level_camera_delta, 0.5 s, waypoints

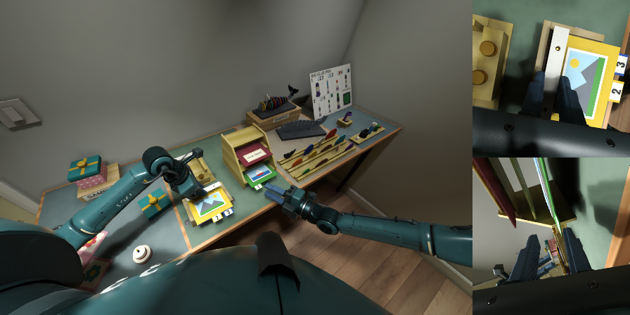R 117 519 349, -77 15 62, 8 99 -14, 31. L -120 493 332, 36 91 21, 51 0 -86, 18. Base. Head 10 45. Camera 579, 0 71 71, 100 0 0

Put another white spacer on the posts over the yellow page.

R477508519499500500500 L500513500500500500497 B500500500 E500500
